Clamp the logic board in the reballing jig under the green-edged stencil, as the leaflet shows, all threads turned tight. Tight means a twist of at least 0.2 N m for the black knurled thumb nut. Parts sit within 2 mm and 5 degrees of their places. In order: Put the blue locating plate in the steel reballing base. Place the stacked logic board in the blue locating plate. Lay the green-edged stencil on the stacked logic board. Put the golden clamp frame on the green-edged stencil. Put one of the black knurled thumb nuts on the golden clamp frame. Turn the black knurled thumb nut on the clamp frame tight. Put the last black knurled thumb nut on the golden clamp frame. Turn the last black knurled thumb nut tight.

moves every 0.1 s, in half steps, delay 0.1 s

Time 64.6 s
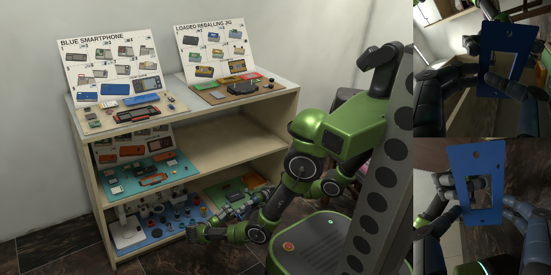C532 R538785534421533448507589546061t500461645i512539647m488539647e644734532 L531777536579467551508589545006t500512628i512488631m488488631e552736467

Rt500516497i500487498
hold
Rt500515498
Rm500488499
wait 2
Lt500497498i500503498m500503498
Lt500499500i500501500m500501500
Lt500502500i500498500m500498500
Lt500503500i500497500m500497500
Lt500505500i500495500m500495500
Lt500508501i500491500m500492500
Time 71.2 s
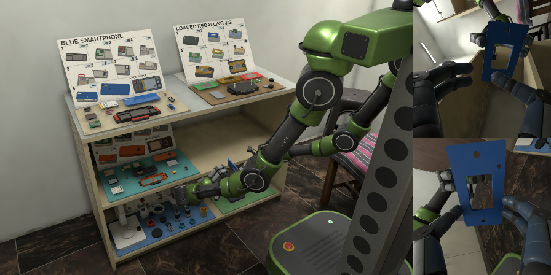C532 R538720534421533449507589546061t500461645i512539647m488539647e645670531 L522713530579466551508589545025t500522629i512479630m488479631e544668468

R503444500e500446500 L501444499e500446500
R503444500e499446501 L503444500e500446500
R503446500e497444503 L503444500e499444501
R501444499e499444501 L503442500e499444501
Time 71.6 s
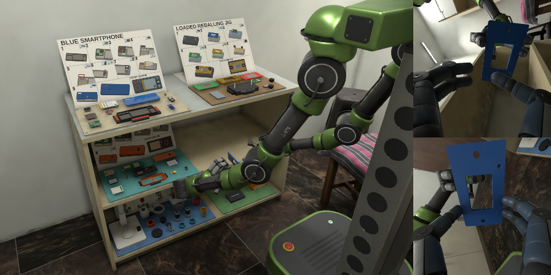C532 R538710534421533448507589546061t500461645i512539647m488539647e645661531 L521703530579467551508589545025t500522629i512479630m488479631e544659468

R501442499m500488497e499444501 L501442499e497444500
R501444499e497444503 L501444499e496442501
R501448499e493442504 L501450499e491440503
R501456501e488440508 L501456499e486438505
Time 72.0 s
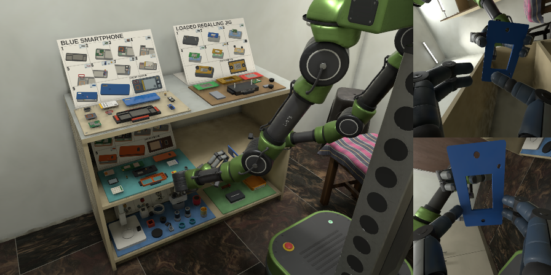C532 R538702534421533448507589546061t500461645i512539647m488538646e645652531 L522695530579466551508589545025t500522629i512479630m488479631e544650468

R501464501e490452507 L503464500e489450505
R503474500e493466504 L503474500e493466504
L503484500
R501490499
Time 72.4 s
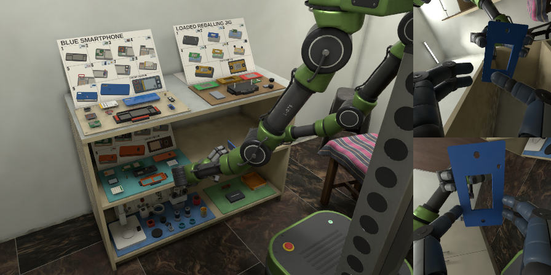C532 R538697534421533448507589546061t500461645i512539647m488538646e644646532 L522690530579466551508589546025t500522629i512479630m488479631e542644468

hold
hold
hold
hold
R503496500 L501494499
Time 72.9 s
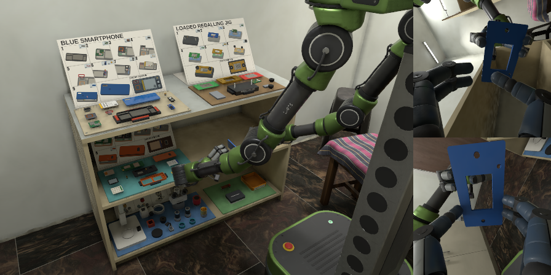C532 R538696534421533448507589546061t500461645i512539647m488538646e644646532 L522690530579466551508589545025t500522629i512479630m488479631e542643468

R503490500e499490501 L501488499e499490501
R503482500e497482503 L501480499e496480501
R501472499e497470503 L503472500e496470501
R501462499e497462503 L501464501e496462501
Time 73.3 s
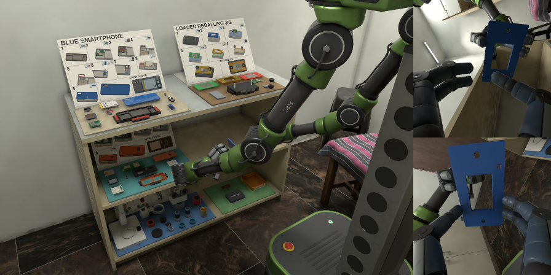C532 R538694534421533448507589546061t500461645i512539647m488538646e644643532 L521687530579466551508589546025t500522629i512479630m488479631e542641468

R501454499e499454501 L501454501e497454503
R501444499e500450500 L501444499e500450500
R503436500e503448497 L501436499e504448499
R503432500e506448497 L501432499e509448497
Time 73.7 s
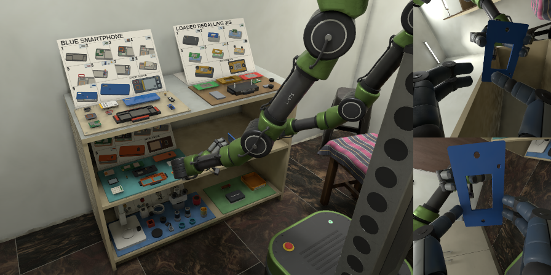C532 R538685534421533448507589546061t500461645i512539647m488538646e644636531 L521678530579467551508589545025t500522629i512479630m488479631e543634468

R503434500e506446497 L503434500e506448497
R501438499e500446500 L503438500e503446500
R500442500e499444501 L503442500e499444501
R500442500e497444503 L501442499e499444501
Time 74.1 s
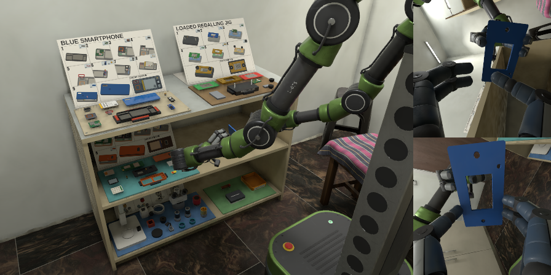C532 R538676534421533448507589546061t500461645i512539647m488538646e645627531 L521669530579467551508589545025t500522629i512479630m488479631e544625468

R503442500e499444501 L501442499e499444501
R503442500e500444500 L501440499e499444501
R503444500e499444501 L503442500e497442503
R501442499e499444501 L503442500e499444501
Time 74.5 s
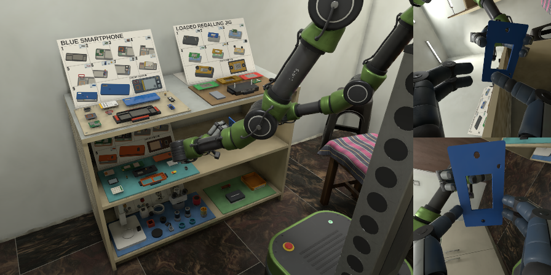C532 R538667534421533449507589546061t500461645i512539647m488538646e645618531 L521660530579467551508589545025t500522629i512479630m488479631e544616467

R501442499e497444503 L503444500e497444503
R501444499e497444503 L501444499e496442501
R503442500e499444501 L501442499e499444501
R503442500e499444501 L501442499e499444501
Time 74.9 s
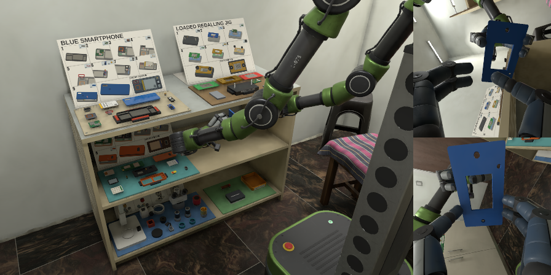C532 R538658534421533448507589546061t500461645i512539647m488538646e645609531 L521651530579466551508589545025t500522629i512479630m488479631e544607467

R503442500e499444501 L503444500e497444503
R501446499e497444503 L503444500e496442501
R501442499e499444501 L503442500e499444501
R501442499e497444503 L503442500e499444501
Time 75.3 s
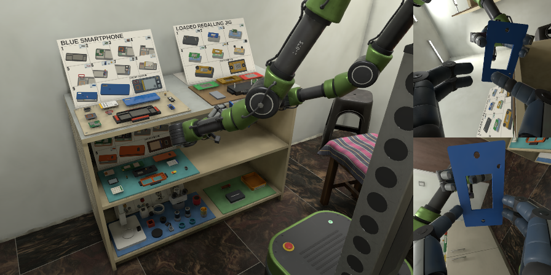C532 R538649534421533448507589546061t500461645i512539647m488538646e645600531 L521642530579467551508589545025t500522629i512479630m488479631e544598468

R503444500e497444503 L503444500e496442501
R503444500e497444503 L501442499e496442501
R503444500e497442503 L501444499e496442501
R503442500e499444501 L501442499e497442500
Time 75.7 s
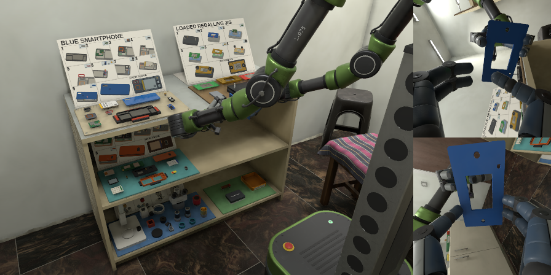C532 R538640534421533448507589546061t500461645i512539647m488538646e645591531 L521633530579466551508589545025t500522629i512479630m488479631e544589468

R501442499e499444501 L503442500e499444501
R501444499e497444503 L503444500e496444501
R501442499e499444501 L504442499e499444501
R503442500e497442503 L503444500e496442501
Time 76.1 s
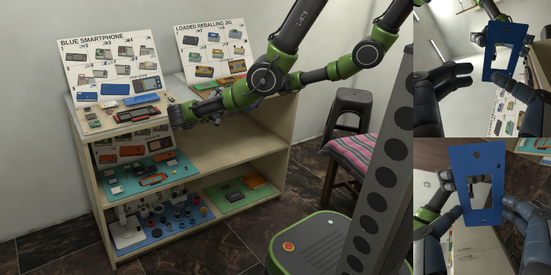C532 R538631534421533448507589546061t500461645i512539647m488538646e645582531 L521624530579466551508589545025t500522629i512479630m488479631e544580468

R503442500e499442501 L503442500e497442503
R503444500e497442503 L503442500e496442501
R503442500e499444501 L501442499e499444501
R503444500e497444503 L503444497e496444501
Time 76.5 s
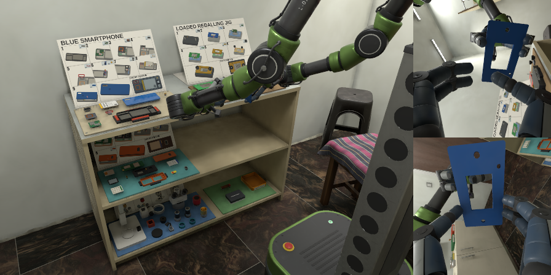C532 R538622534421533448507589546061t500461645i512539647m488538646e645573531 L521615530579467551508589545025t500522629i512479630m488479631e544571468

R504442499e499444501 L503444497e499444501
R503444497e497442503 L504444499e496442501
R501448499e493440504 L503448500e493440504
R501456499e488440508 L503454500e486438505
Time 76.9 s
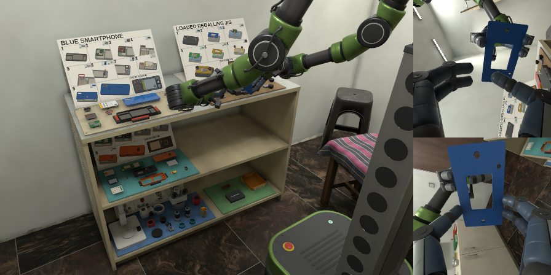C532 R538612534421533449507589546061t500461645i512539647m488538646e645564531 L521605530579466551508589545025t500522629i512479630m488479631e544562468

R503464500e490450507 L503464500e487448507
R504474499e493466504 L503474500e490464504
L503484500
R503490500
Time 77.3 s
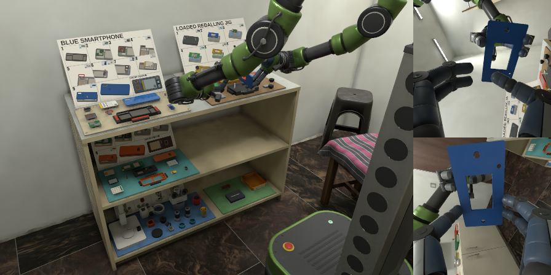C532 R538609534421533448507589546061t500461645i512539647m488538646e644558532 L521602530579466551508589546025t500522629i512479630m488479631e542555468

hold
hold
hold
hold
B504500500
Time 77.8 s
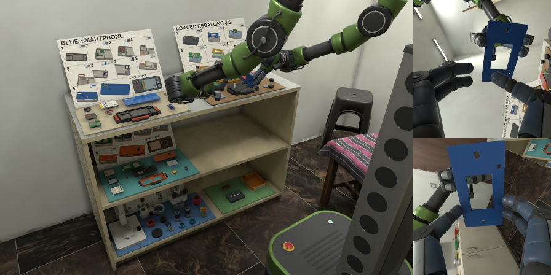C532 R538608534421533448507589546061t500461645i512539647m488538646e644557532 L521602530579467551508589545025t500522629i512479630m488479631e542555468

B513500500
B524500500
B534500500
L498502507 B542501500
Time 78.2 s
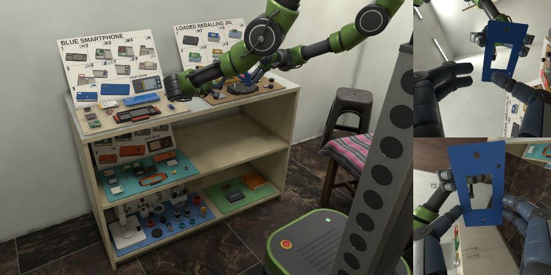C532 R534608539421533449507588546061t500461645i512539647m488538646e638557540 L518601535579466551508589546025t500522629i512479630m488479631e537555476

B548501500
B550501500
R503498497 B549500501
B545500501
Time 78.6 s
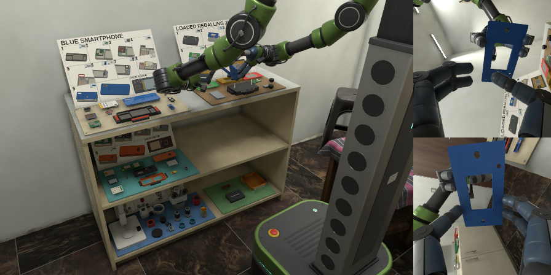C532 R520608560421533448507589546061t500461645i512539647m488538646e627557558 L504602556579466551508589545025t500522629i512479630m488479631e525555494

B539500500
B531501499
B521501500
B510500500
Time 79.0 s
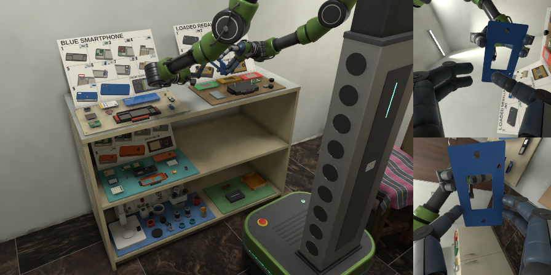C532 R513608571421533448507589546061t500461645i512539647m488538646e619558569 L497602568579467551508589545025t500522629i512479630m488479631e518556506

hold
hold
hold
hold
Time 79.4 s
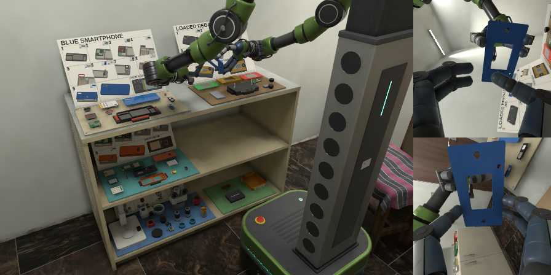C532 R513608571421533448507588546061t500461645i512539647m488538646e619558570 L497601568579466551508589546025t500522629i512479630m488479631e518555506

hold
hold
hold
hold
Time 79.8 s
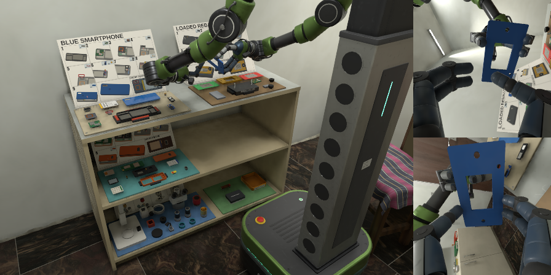C532 R512608572421533448507589546061t500461645i512539647m488538646e619557570 L496602569579466551508589545025t500522629i512479630m488479631e518555506

hold
hold
hold
hold
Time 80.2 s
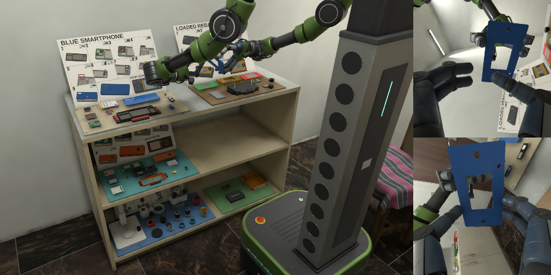C532 R513608572421533448507589546061t500461645i512539647m488538646e619557570 L497601568579466551508589546025t500522629i512479630m488479631e518555506

R503500500 L503500500499500501500
R506500500503498500500 L503500497496502504500
R510504505510494499500 L504502496488508508500
R514508509517490498500 L502504493481512515500
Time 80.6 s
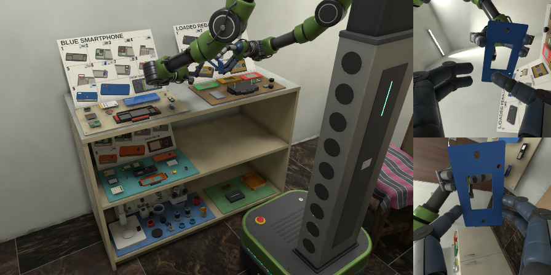C532 R513608572421534448507588547061t500461645i512539647m488538646e619557570 L496602568580468551507589544025t500522629i512479630m488479631e518556506

R521514516524484497500 L497508491470518523500
R526520522530480494500 L495512489461520531500
R530522526534474493500 L489514485455522540500
R532526528538472491500 L486514483452520542500
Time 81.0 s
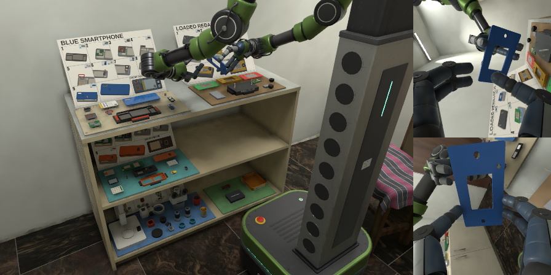C532 R517612575428544446503579561061t500461645i512539647m488538646e618556573 L496604566588492546497597524025t500522629i512479630m488479631e520556506

R534528531540472490500 L481512480450518546500
R536528529540472490500 L477510478450516549500
R537528531539472489500 L472504476450512552500
R537528531539470489500 L467502476453508555500
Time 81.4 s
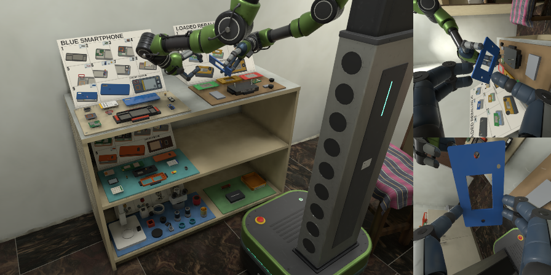C532 R521617580438557447497566575061t500461645i512539647m488538646e616555576 L492607563590523537475597501026t500522629i512479630m488479631e523557507

R536526532539470489500 L464496476454504557500
R536526535537470487500 L461494476457502557500
R537526537537472484500 L458488476460498560500
R537526537537472484500 L457484475461494561500
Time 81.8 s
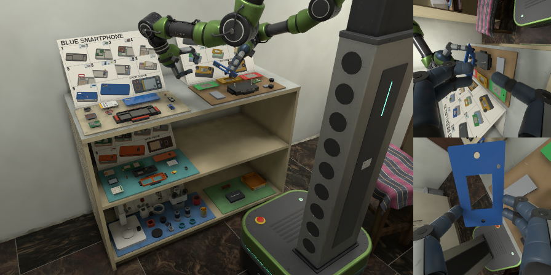C532 R528622586452574452486547587061t500461645i512539647m488538646e614554578 L485608558576561523443579476026t500522629i512479630m488479631e528559507

R536526538537472484500 L454476472465490563500
R537526537537472484500 L453470473467488564500
R538524538536474483500 L454464472470486564500
R537524539535474481500 L453458473472484564500
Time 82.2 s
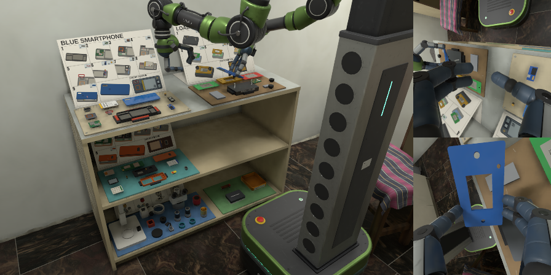C532 R534627592465586463476530592061t500461645i512539647m488538646e612552579 L476605554548587512422548459026t500522629i512479630m488479631e534560506

R535522541536474480500 L456452470477484566500
R537522539535474478500 L458450473480482563500
R537522539535476478500 L465454475485484555500
R538522541535476478500 L474462481489486543500
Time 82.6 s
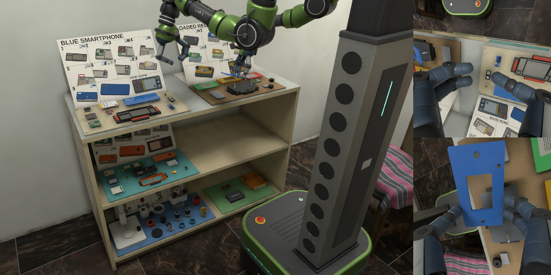C532 R539631599478594475466517592061t500461645i512539647m488538646e610551580 L469598550518598504416517448026t500522629i512479630m488479631e540562504

R538522541535478478500 L484472485492490529500
R534518539532480478500 L492484491495494518500
R529516533526484481500
R523512528522486485500 L500496497
